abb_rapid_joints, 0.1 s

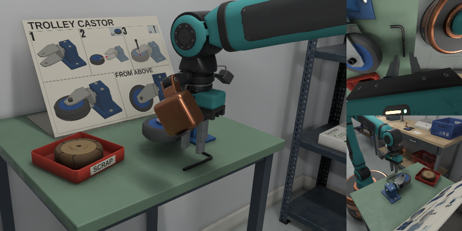R joints -35 -10 116 0 75 -92, 454 277 904, 0 0 -100, -79 -61 1, 26. Camera -197 516 1216, 90 -27 -34, -27 -96 4
MoveAbsJ [-35.2,-10.2,115.8,-0.1,74.6,-92.2], vmax, fine, tool0;
g_MoveTo 26.3;

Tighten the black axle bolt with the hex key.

MoveAbsJ [-35.1,-10.2,116.1,0.5,74.0,-83.4], vmax, fine, tool0;
